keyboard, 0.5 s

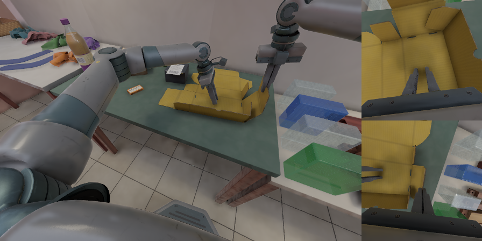R 358 321 456, 14 99 -4, 95 -15 -27, 2. L 185 447 529, 41 90 -12, -30 1 -96, 24. Base. Head 17 49. Camera 465, 0 76 65, 100 0 0

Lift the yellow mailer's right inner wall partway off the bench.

R> a17 r7 w5 k1 l2 z28 L> a1 r2 w1
